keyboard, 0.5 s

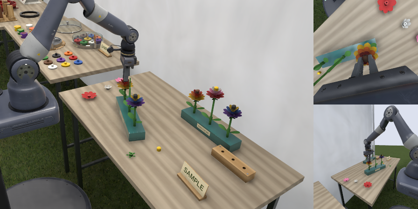R -112 695 1409, -7 100 -1, -27 0 96, 18. Base. Camera 876, 3 51 86, 100 -6 0

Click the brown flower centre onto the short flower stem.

> a1 f13 x18
